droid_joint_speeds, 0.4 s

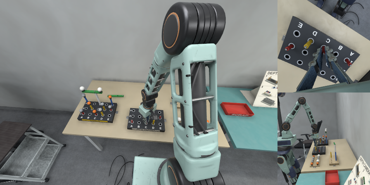R joints -13 33 6 132 -12 16 -15, 360 111 73, -1 0 -100, -70 72 1, 10. Torso joints 422. Base. Camera -1 140 758, 67 5 -74, 7 -100 0

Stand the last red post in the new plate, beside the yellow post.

[-0.02, 0.07, -0.02, -0.01, -0.01, -0.06, 0.01, 1.00, 0.000, 0.000, 0.000, 0.000]
